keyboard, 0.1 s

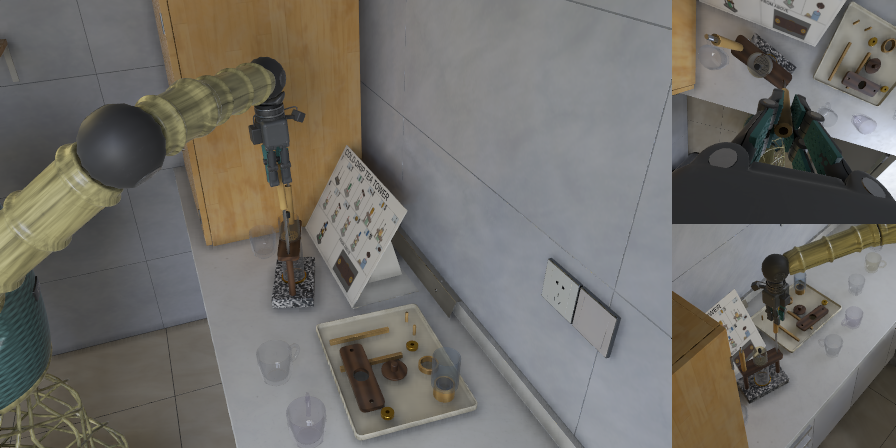R -158 612 1190, 3 100 1, 36 0 -93, 13. Camera 1775, -2 53 85, 100 4 0

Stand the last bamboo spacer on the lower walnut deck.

> f2 x5
